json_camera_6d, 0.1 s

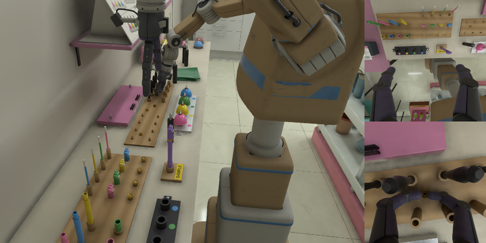R -122 -140 1511, -28 78 56, 28 -49 82, 9, tips 0 -14 129, 0 12 129. L -68 -105 684, -3 85 52, 10 -51 85, 126, tips 0 75 146, 0 -74 147. Base. Camera 677, 3 -85 -52
{"right": {"position": [-0.122, -0.140, 1.511], "rotation": [-0.919, -0.386, 0.086, 0.283, -0.490, 0.824], "gripper": 0.009, "thumb": [0.000, -0.014, 0.129], "index": [0.000, 0.012, 0.129]}, "left": {"position": [-0.068, -0.105, 0.684], "rotation": [-0.994, -0.076, 0.073, 0.102, -0.514, 0.852], "gripper": 0.126, "thumb": [0.000, 0.075, 0.146], "index": [0.000, -0.074, 0.147]}, "base": [0.000, 0.000, 0.000]}

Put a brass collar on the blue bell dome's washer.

{"right": {"position": [-0.121, -0.141, 1.511], "rotation": [-0.918, -0.386, 0.086, 0.283, -0.490, 0.824], "gripper": 0.000, "thumb": [0.000, -0.006, 0.126], "index": [0.000, 0.000, 0.124]}, "left": {"position": [-0.068, -0.105, 0.684], "rotation": [-0.994, -0.076, 0.073, 0.102, -0.514, 0.852], "gripper": 0.126, "thumb": [0.000, 0.075, 0.146], "index": [0.000, -0.074, 0.147]}, "base": [0.000, 0.000, 0.000]}
